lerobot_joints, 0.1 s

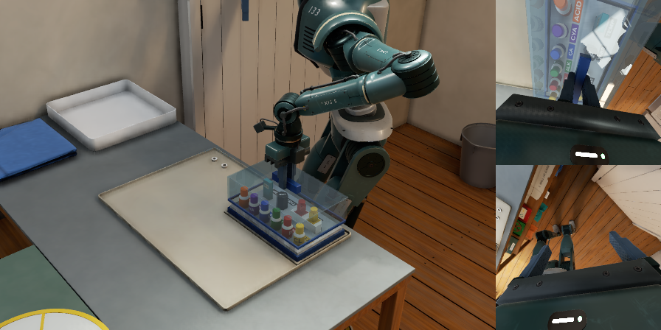R joints -7 118 27 129 123 -86 46, 306 -294 350, 0 0 -100, 0 -100 0, 110. L joints 58 113 -83 136 82 -66 -27, 217 425 136, -1 0 -100, -78 -62 0, 15. Torso joints 440. Base. Camera 353 1710 985, -2 -85 -53, -100 3 0
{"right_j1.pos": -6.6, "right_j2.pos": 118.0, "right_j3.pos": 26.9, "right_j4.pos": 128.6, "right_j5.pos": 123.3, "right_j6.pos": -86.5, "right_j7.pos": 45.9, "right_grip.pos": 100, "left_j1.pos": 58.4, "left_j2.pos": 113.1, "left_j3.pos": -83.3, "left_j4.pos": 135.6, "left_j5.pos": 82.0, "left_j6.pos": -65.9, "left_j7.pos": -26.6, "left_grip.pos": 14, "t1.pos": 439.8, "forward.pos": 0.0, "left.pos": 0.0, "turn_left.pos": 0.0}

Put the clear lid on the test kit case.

{"right_j1.pos": -6.6, "right_j2.pos": 117.9, "right_j3.pos": 26.9, "right_j4.pos": 128.7, "right_j5.pos": 123.3, "right_j6.pos": -86.5, "right_j7.pos": 45.9, "right_grip.pos": 100, "left_j1.pos": 58.3, "left_j2.pos": 113.0, "left_j3.pos": -83.5, "left_j4.pos": 135.6, "left_j5.pos": 81.7, "left_j6.pos": -65.7, "left_j7.pos": -26.4, "left_grip.pos": 0, "t1.pos": 439.9, "forward.pos": 0.0, "left.pos": 0.0, "turn_left.pos": 0.0}
